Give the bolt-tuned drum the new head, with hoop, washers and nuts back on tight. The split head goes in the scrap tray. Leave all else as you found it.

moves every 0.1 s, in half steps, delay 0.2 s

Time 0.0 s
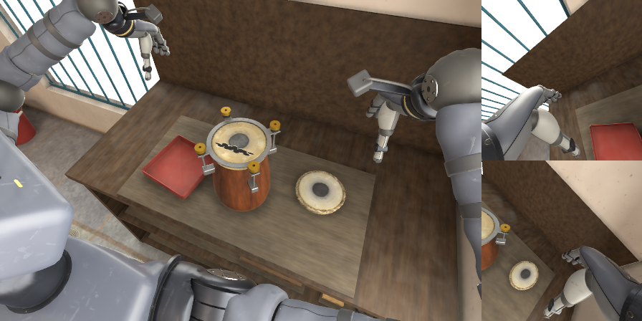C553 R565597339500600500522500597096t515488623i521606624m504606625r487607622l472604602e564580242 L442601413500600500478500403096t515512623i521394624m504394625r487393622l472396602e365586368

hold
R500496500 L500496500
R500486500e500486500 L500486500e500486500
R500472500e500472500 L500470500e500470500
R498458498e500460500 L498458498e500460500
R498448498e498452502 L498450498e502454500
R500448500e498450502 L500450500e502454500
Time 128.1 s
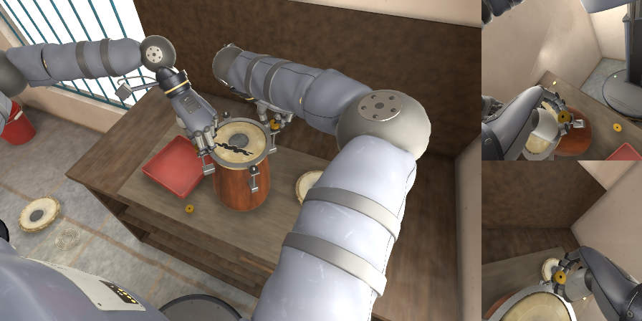C553 R520623374500600500595500531020t516530624i523564625m506564625r490540564l479539557e542557301 L472623356500600500425500566019t514471624i524436625m506436625r490460563l479460557e379571363

R502498500500422500500r500500497l500500498 L500500502500422498500r500500497l500499498
R502498500500424502500r500500497l500500498e548504453 L500500500500426500500t502490498i499507498m499504499l500499498
R502500500500426502500 L500500500500426502500i499508498m499505499r500499497l500499498e502486498
R502498500502428500500t499516495r500501498l500501498 L500500500500426500500l500499498
R502498500502428500500e530506464 L500500502500426500500t502489497m500505498l500499498
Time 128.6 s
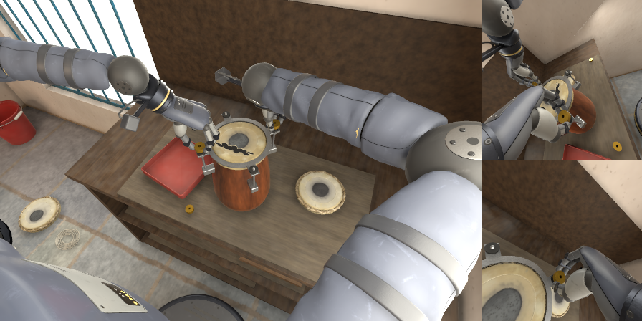C553 R520622373500600499546500589019t517530624i524564625m507564625r490540560l479540554e557556288 L472623355500600500400500496020t514471624i524436625m506436625r490460559l479460554e369560359

R502498500500426502500 L500498502500424500500t502487496i498509497m500506497r500499499
R502498502500424502500r500501498l500501499 L500498502500422500500t502489497i498508498m500505498
R502498502500424502500 L500498502500424500500t502490498r499499499
R500496502502426500500 L500498500500426500500m500504499r499499499
R500496502502424500500t499516495r499502499e500560510 L500498500500424500500
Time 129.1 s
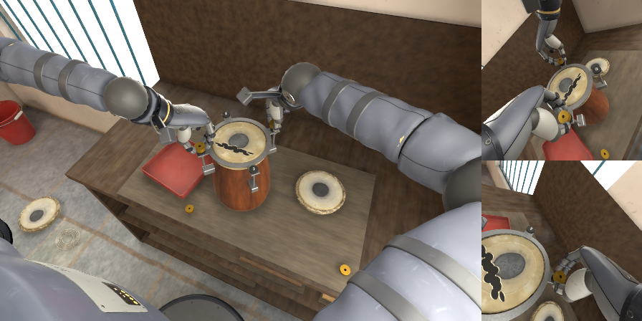C553 R520622373500600499480501598019t516530624i524564625m507565625r490541557l478541552e564560281 L472622355499600500425499434019t514471624i524436626m506436625r490458557l478458551e377559361

R502498502500420502500 L500498500500418500500t501488497r500499499
R502500502498414502500 L500498500500414500500t501487496i498509497m500505498e589492501
R500498500500406500500 L500498500500408502500t501485496i498510497m500506498e594484494
R496496499500396500500 L498498500500398502500t502484495e600452479
R496498499500398500500 L498498498500398502500e595424464
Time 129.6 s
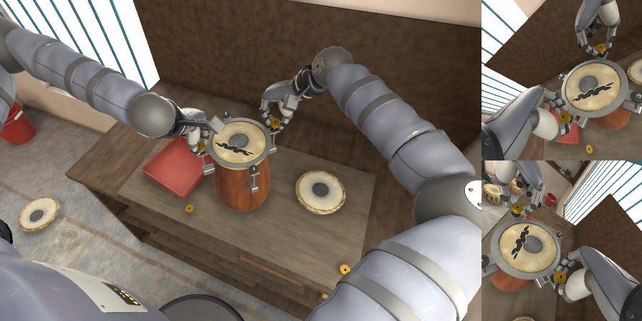C553 R520622373500600500421501561019t514530624i524564625m507565625r490543556l478542551e562573285 L472622356500600499488499401020t515471624i524436626m506436625r490457556l478458551e396558363

R498498500500410500500 L498496500500410500500e577422457
R498496498500436500500 L498496500500436500500e549452469
R496496499500468500500 L498496500500470500500
L500500500500492500500
Rt502516495m499491496l500500499 Lt501490497i499508497m500504498
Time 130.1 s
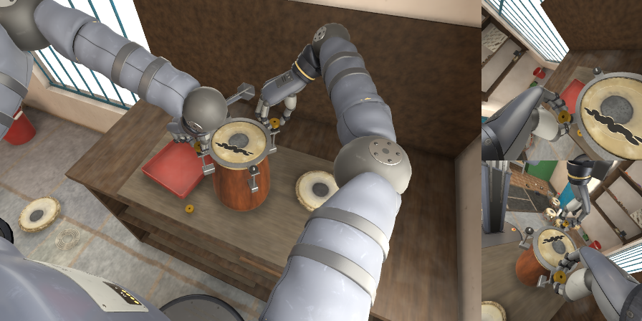C553 R520621373499600500401499484019t514530624i524564625m507565625r490543556l478542551e542575303 L472621356500600500563500423019t515471624i524436626m506437625r490457556l478458551e417543356

L502500498
hold
Li498507498m500503499
hold
hold
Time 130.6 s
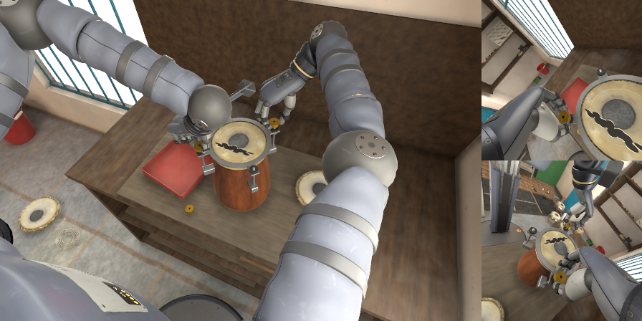C553 R520621373499600500402499480019t515530624i524564625m506565625r490543556l478542551e539575305 L472622356500600500566500425020t514472624i524437625m506437625r490457556l478458551e418543356

L500500498
hold
hold
R503482494500502498500 L494482499
R506470489500508498500 L488470502
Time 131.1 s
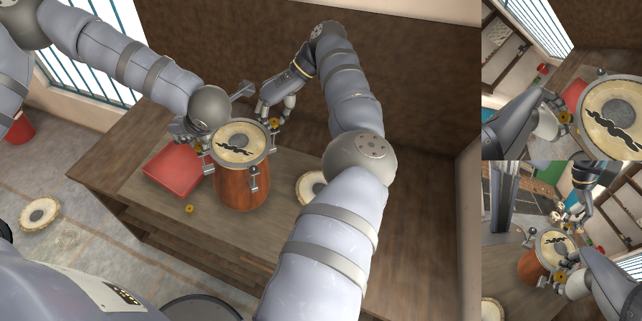C553 R520621373500600500402500480019t515530624i524564625m506565625r490543556l478542550e539575305 L472622355500600500566500425020t514471624i524437625m506437625r490457556l478458551e418543356

R510480471500522500500 L471482504
R515500454500536502500 L453504503500502500500
R519510442500542502500 L445516506
R520520438500548500500 L440526509500502500500t500489497
R523542429500562500500e589514380 L426544511500504500500
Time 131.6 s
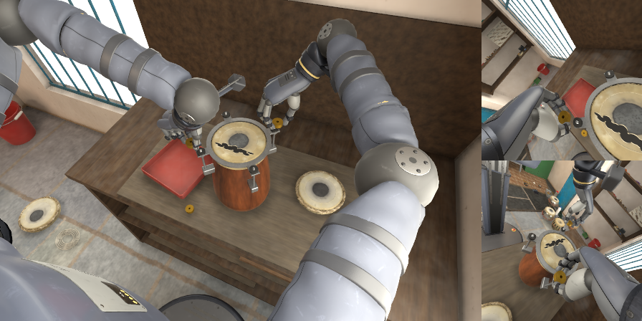C553 R522618368501600500400501495019t515530624i524564625m506565625r490543556l478542550e552575296 L466619356500600499566499425020t514471624i524437625m506437625r490457556l478458551e412541356

R524564421500574500500e581514367 L413562513
R522584422500584502500e565518368 L411578511500504500500
R519600430500588502500e546514382 L418590510500504500500t502487496i499509497m500505498
R515602444500582502500e528516411 L430592509500504502500t502489498i499508498m501504499e445572516
R510590459502574502500e513516439 L442584511500504502500t502487497e447580516
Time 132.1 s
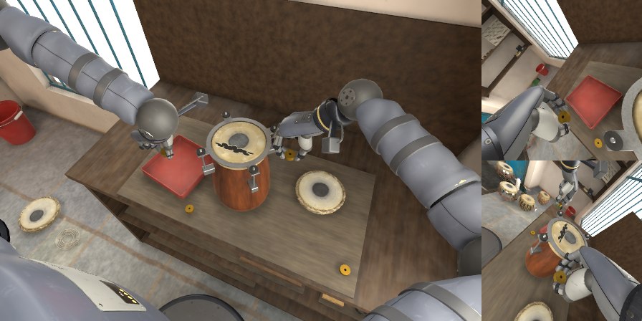C553 R529631350501600500415501553019t515530624i524564625m506565625r490543556l478542550e574578265 L446632359501600500563499423020t513471624i524437625m506436625r490457556l478458551e395547361

R507592467500570502500e505540454 L448586508500504500500t502485496i498510497m500506498e446592510
R507594467500570500500t502515496i499493498e498572459 L455590505502504500500e445604506
R509594469500572500500e490592462 L461590506502504500500e450600494
R513600466500578500500e481596467 L465600505t502486496i498509497m500505498e453600487
R516608462500584498500 L467610505500504500500t502485496m500506498e458600481
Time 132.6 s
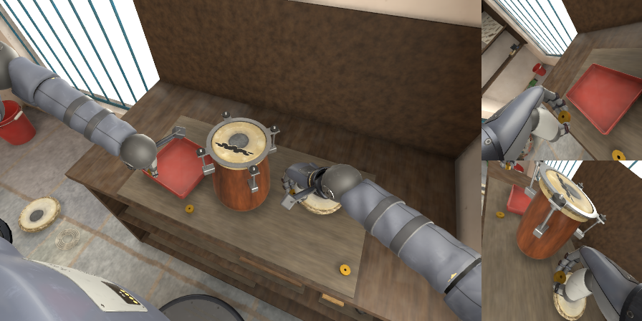C553 R532657338500600499468501595019t515530624i524564625m506565625r490543556l478542550e578588247 L431656361500600499560499420019t513471624i524437625m506436625r490457556l478458551e380570363

R516602462502578498500 L471610504500504500500i498510497e469594477
R514590464502566498500 L479600503500504498500e483576479
R510568473500544498500 L490574500e494552485
R506546489 L496546499e500534490
R504524499 L502520500i498509497e501518494
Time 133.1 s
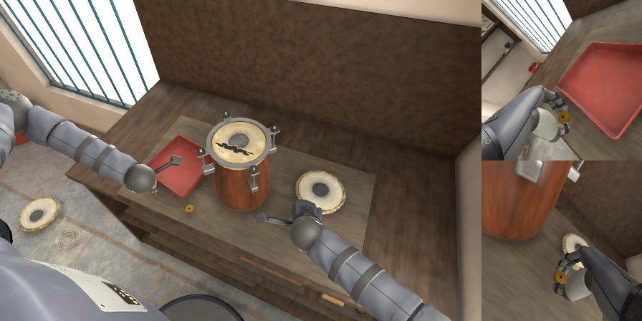C553 R535684328499600500535500594019t515530624i524564625m506565625r490543556l478542550e572610241 L423684362500600499557499418019t513471624i524437625m506436625r490457556l478458551e371594359

Lt502490497i499507498m500503498
R498500500 L500502500t502489497
hold
Li498507498
Lt503487497i498508498m500504499
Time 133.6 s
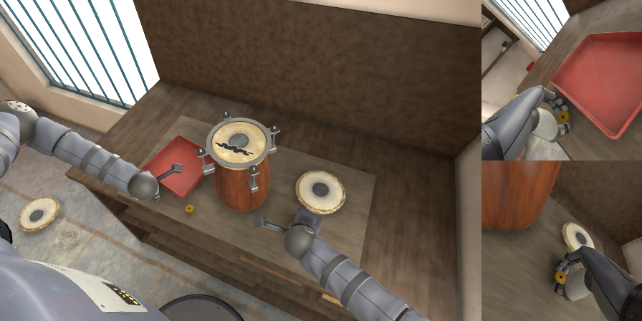C553 R536690326500600500542500591019t515530624i524564625m506565625r490543556l478542550e570614241 L423690362500600499557499418020t513471624i524437625m506436625r490457556l478458551e371599357

Rt501510497i499495499m500494498 Lt502491498i499505498m500503499
R500500500500498500500t500502500i500499500m500499500 L500500500500496500500t500498500i500501500m500501500
R500500502500496500500t500499500i500501500m500501500 L500500500500494500500t500501500i500499500m500499500
R500500500500496500500t500498500i500503500m500502500 L500500500t500502500i500498500m500497500
R500498500t500497500i500504500m500504500 Lt500503500i500497500m500496500
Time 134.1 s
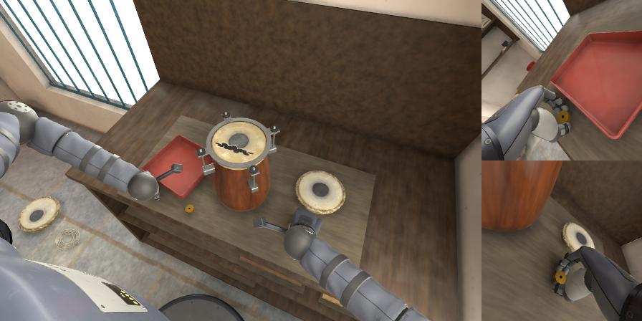C553 R536690326500600500542500591020t515529624i524564625m506565625r490543556l478542550e570614241 L422690362500600499558499418020t514472624i525436625m506436625r490457556l478458551e371599357

R500496500t500494500i500506500m500505500r500499501l500500501 L500496500t500505500i500493500m500494500r500500501l500500501
R500486500t500491500i500508500m500509500r500498504l501499503 L500486500t501508500i500490500m500492500r500502504l501502503
R500468500m500506500l501497504 L498466500r500501503l501502505
R500454500i500504500r500499506l500499504 L495456495i499496500r500502506l500501503
R500462500l500499503 L484462483m500498501l500500502
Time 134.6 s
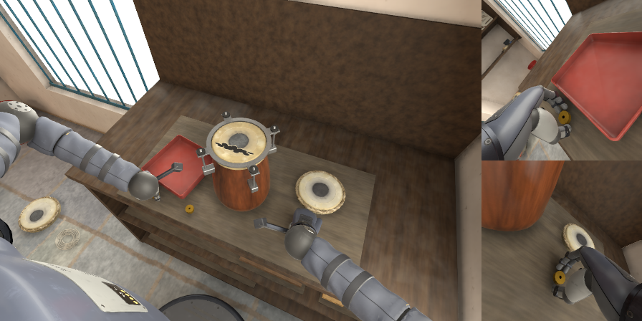C553 R536689326499600500540500592034t515523625i524571625m506572625r490542557l478541552e570613241 L422689362500600499559499419033t514477624i525429626m506429625r490458557l478459552e371599357

R500478500i500501500r500500502 L477478476r500500504l500500502
R500490500r500500502l501500502 L484490483r500499503
Rr500500502 L495498493r500500502l500500502
Rl501500502 Lr500500502l500500502
Rr500500502 Lr500501501
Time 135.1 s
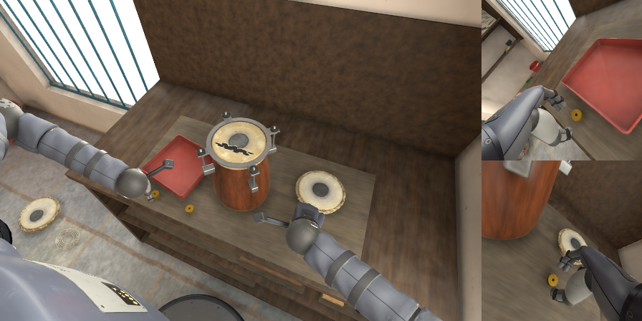C553 R536681326500600500540500592042t515518624i524575625m506575625r490541563l478539556e572610240 L419681358501600499559499419042t514482624i524425626m506425626r490459564l478460557e366595356

Rl500500502
Rr500499501
R498500500r500499501
L500502502l501501501
hold
hold
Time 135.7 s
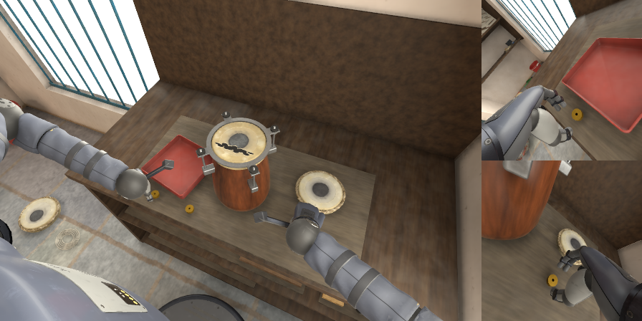C553 R536681326500600500540500592042t515518624i524575625m506575625r490540566l478539559e572610240 L419681358500600499559499419042t514482624i524425626m506425626r490460566l478460559e366596356

hold
Lt501502500i500497500m500502499
Lt500509502i498489502m499514491
Lt500520501i495478501m499528473
Lt500526499i494475498m500528462
Lt501521497i494482496m501515464
Li498491497m501503478
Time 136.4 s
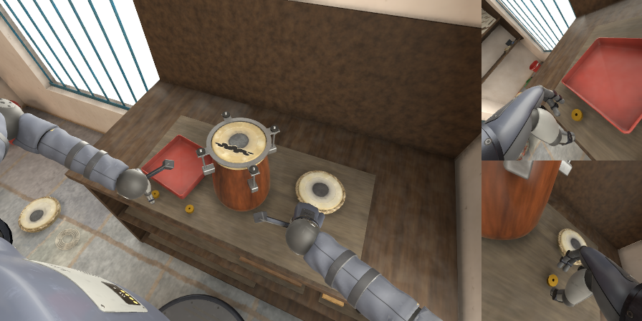C553 R536681326500600500540500592042t515518624i524575625m506575625r490540566l478539559e572610240 L419681359500600499559499419053t515495626i520407627m505447607r490460566l479461560e366596356

Li497496498m501502491
Li499498499m500501494
hold
Rt500499500i500502501m500499500
Rt500492501i498510502m499489494
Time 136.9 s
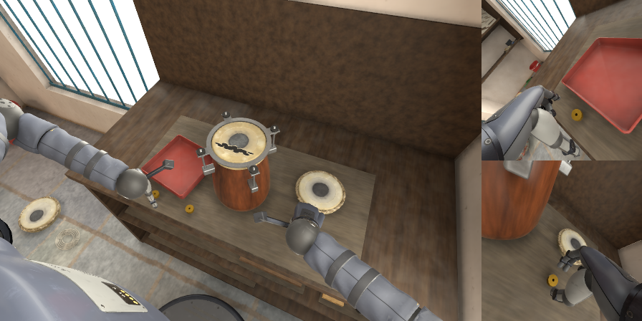C553 R536681326500600500540500592042t515518624i524575625m506575625r490540566l478539559e572610240 L419681359500600499559499419070t515512623i515398625m506457576r490460566l479461560e366596356

Rt500481501i495521501m499473476
Rt500474499i495525498m500471463
Rt500478497i494519496m501482459
hold
Ri497504499m501499490
